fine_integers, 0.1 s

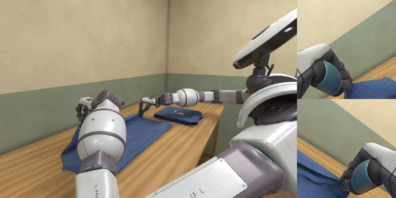R 887 -228 68, 53 0 -85, 85 1 53, 0, tips 21 48 155, 30 63 155, 6 63 155. L 885 268 170, 54 1 -84, -84 -1 -54, 0, tips 21 -51 153, 29 -63 155, 6 -64 155. Base. Camera 210 677 454, 54 -81 -24, -83 -56 0
88711,-22775,6826,18896,19124,5476,0,2052,4786,15459,3024,6297,15494,582,6304,15478,88464,26848,16989,-19057,18910,-5497,0,2084,-5058,15335,2921,-6284,15495,609,-6355,15461,0,0,0

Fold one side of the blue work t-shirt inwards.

88589,-22770,6739,18816,19046,5575,0,2296,6874,14752,2926,5246,15103,595,5816,15255,87919,26870,17001,-18984,18834,-5607,0,2296,-6633,14766,2874,-5218,15097,652,-5838,15196,-7,2,-1
